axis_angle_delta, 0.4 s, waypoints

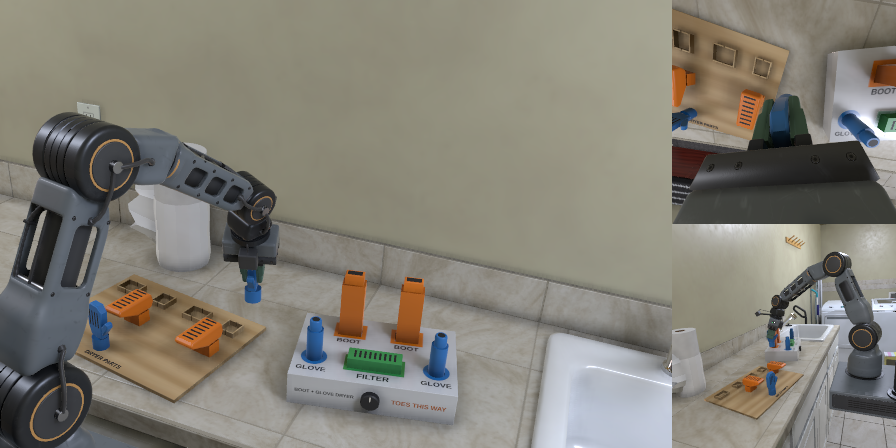R 535 -75 187, 33 11 -94, 32 -95 0, 15. Base. Camera -450 -578 809, 85 30 -42, 36 -93 6

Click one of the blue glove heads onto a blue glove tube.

position: 0.5 -11.1 2.4; rotation: -0.01 0.00 -1.00 29.0; gripper: 0.7
base: 0.0 0.0 0.0
